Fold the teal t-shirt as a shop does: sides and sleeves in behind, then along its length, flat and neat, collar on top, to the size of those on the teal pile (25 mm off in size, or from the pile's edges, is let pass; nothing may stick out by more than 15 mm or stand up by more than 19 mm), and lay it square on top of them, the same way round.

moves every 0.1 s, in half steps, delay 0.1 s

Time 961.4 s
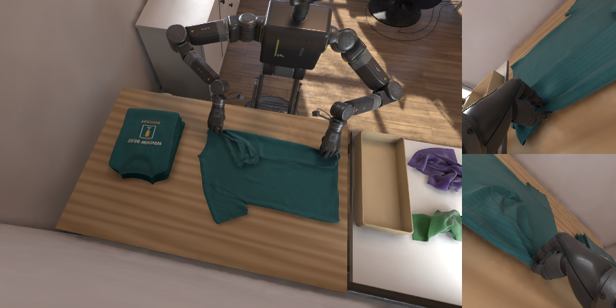C566 R483764398498600491484491402003t515534626i522552626m504552627r487548622l472550610e435698483 L606764369498600493523508597007t515468626i521447626m504445626r488452622l473449609e683731431

Rt504538483i497480491m501490494r500499500 L500504500m500506499
Rt505541479i496478489m501489494 Lt501486496i499506498m500503498
Lt503472490i498513494m500506496
Lt505461483i497520491m501509495
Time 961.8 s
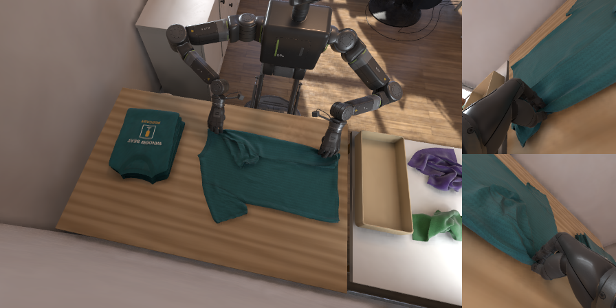C566 R483764399498600491484491402001t515536625i522551626m504551626r487548622l472549610e435698484 L606764368498600493523508597005t515468626i521449626m504448626r488453622l473451609e682732431

Lt505459480i498522489m501510495
hold
hold
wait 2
R500492500 L503494501500500500500
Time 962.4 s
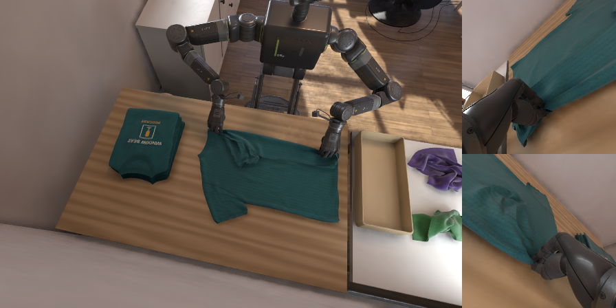C566 R483764399498600491484491402001t516536625i522552626m505551626r487548622l472549610e435698484 L606764368498600493523507597000t515464625i521448626m505449625r488453622l473451609e682732431

R500484500 L503486501
R500474500 L503476501498500501500
R500470500m500489494 L502470499
R499466498497500499500 L504466498496500500500
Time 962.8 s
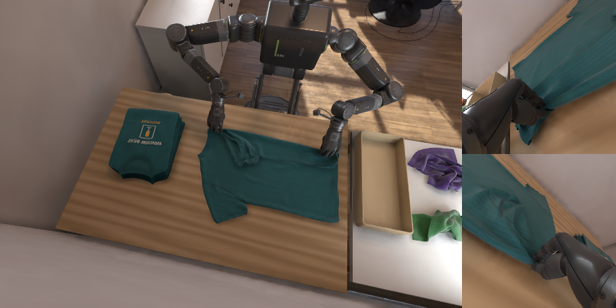C566 R483760398498600491484491402000t516536625i522552626m505551626r487548622l472549610e435698484 L606760368498600492523508597000t515464625i521448626m505449625r488453622l473451609e683731430

R498464496 L504466498
R498464496498500501500 L503464496
R499464494 L502464495496500502500
R499464489498500501500 L500466491
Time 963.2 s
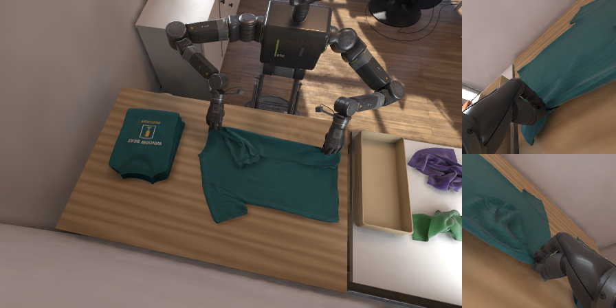C566 R483753397498599490484490402000t516536625i522552626m504551626r487548622l472549610e435696485 L607753367498599490523510597000t515464625i521448626m505449625r488453622l473451609e683729429

R498466488 L498466488497500499500
R496466484496500500500 L498466483497500499500
R497470481 L497470481496500502500
R496474480 L497474481
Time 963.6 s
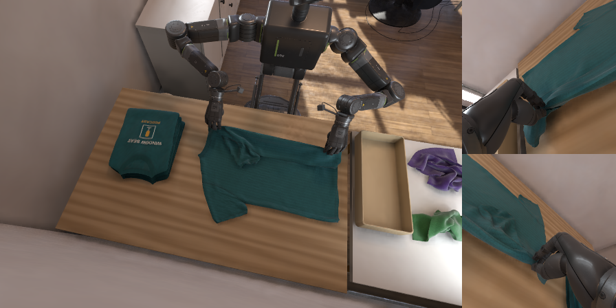C566 R482746394498599488484488402000t516536625i522552626m504551626r487548622l472549610e435694484 L606746364498599488523512597000t515464625i521448626m505449625r488453622l473451609e681727426

R496476480498500501500e504486486 L497476481
R497480481 L498480483497500499500
R498484488498500501500 L497484486
R499490494 L501492493
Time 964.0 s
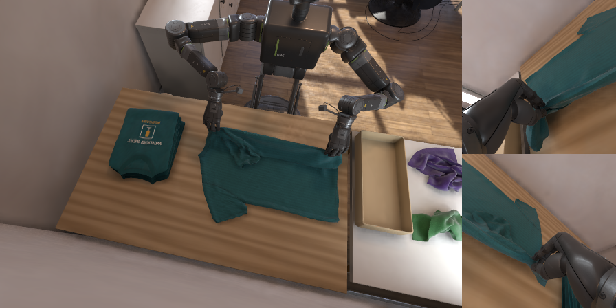C566 R481742389498599487484487402000t516536625i522552626m504551626r487548622l472549610e436692481 L605742359497599486522514596000t515464625i521448626m505449625r488453622l473451609e678726423

hold
L501498502
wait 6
R500496500 L500496500
R498488492 L499488494
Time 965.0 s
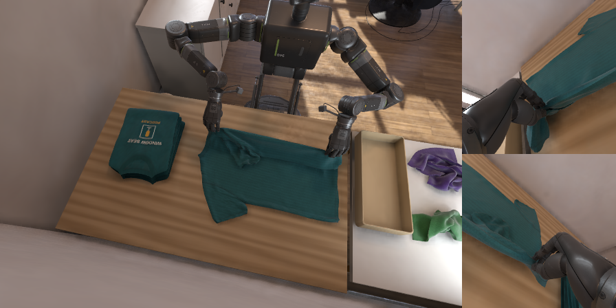C566 R481741389498599487484486402000t516536625i522552626m504551626r487548622l472549610e436691481 L605742359497599486522514596000t515464625i521448626m505449625r488453622l473451609e678725423

R498480483498500501500 L499480485498500501500
R496474475 L497474477
R494470472497500499500 L494470472498500501500
R495464469 L495466469498500501500
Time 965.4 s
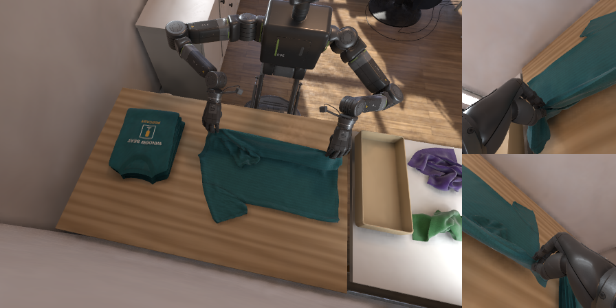C566 R480738385497599486484486402000t516536625i522552626m504551626r487548622l472549610e436690479 L604738355497599486522515596000t515464625i521448626m505449625r488453622l473451609e676725421

R493462465498500501500 L494464467496500502500
R494460463496500502500 L494460463496500500500
R492458459e511480474 L493458461496500500500
R492456459496500500500e513478473 L493458461
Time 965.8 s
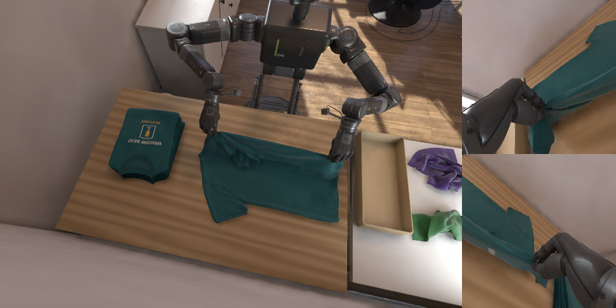C566 R479730377497599484484484403000t516536625i522552626m504551626r487548622l472549610e438688474 L603731347496599484522516596000t515463625i521448626m505449625r488453622l473451609e671722415

R492454459 L493458461496500502500e475476475
R492454459 L492456459
R492454459496500500500 L493456461496500500500
R494458463 L494460463
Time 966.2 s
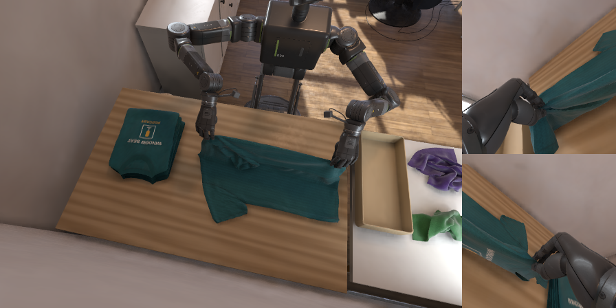C566 R477721367497598483484482403000t516536625i522552626m504551626r487548622l472549610e441683468 L601722338496598482522518596000t515463625i521448626m505449625r488453622l473451609e665717410

R495460464 L495462464
R495464469496500502500 L495464469496500502500
R494466472 L494468472
R494470476 L497472477
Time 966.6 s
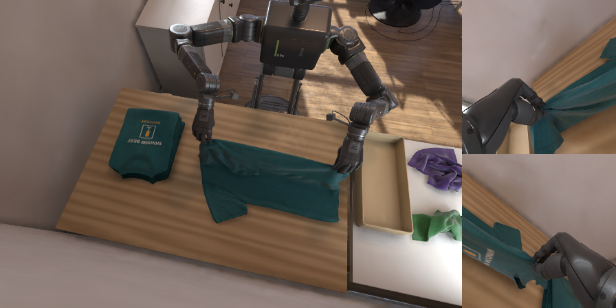C566 R475713359497598481484480403000t516536625i522552626m504551626r487548622l472549610e444681463 L599715330495598481522520595000t515463625i521448626m505449625r488453622l473451609e659713405

R497474481 L497476481
R498486492 L500486491497500499500
R501492497
L501498502
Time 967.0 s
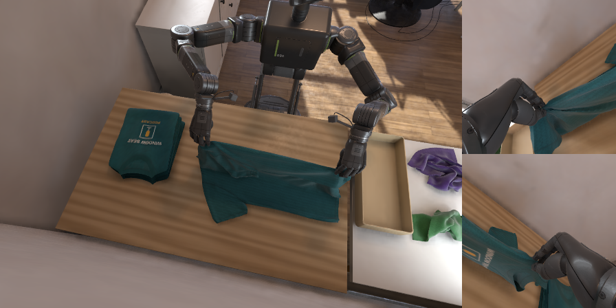C566 R474709355497598480484480403000t516536625i522552626m504551626r487548622l472549610e446679459 L598710325495598480522521595000t515463625i521448626m505449625r488453622l473451609e656710403

L501498502
hold
R499498503
hold
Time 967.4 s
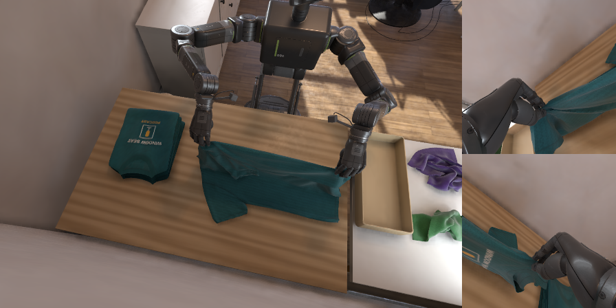C566 R474709354497598480484480403000t516536625i522552626m504551626r487548622l472549610e447679459 L598710325496598479522521595000t515463625i521448626m505449625r488453622l473451609e656710403

hold
hold
hold
hold
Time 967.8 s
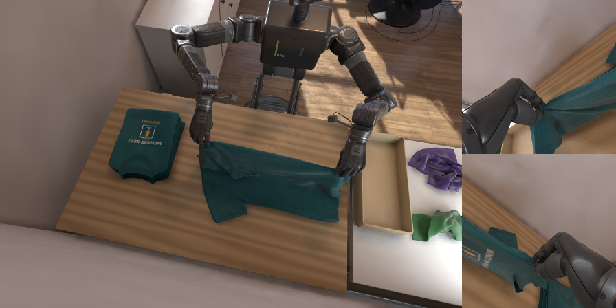C566 R474709355497598480484480403000t516536625i522552626m504551626r487548622l472549610e446679459 L598710325496598479522521595000t515463625i521448626m505449625r488453622l473451609e656710403

hold
hold
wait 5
R502502508 L503500505501504502500
R504506516 L503502510501508502500
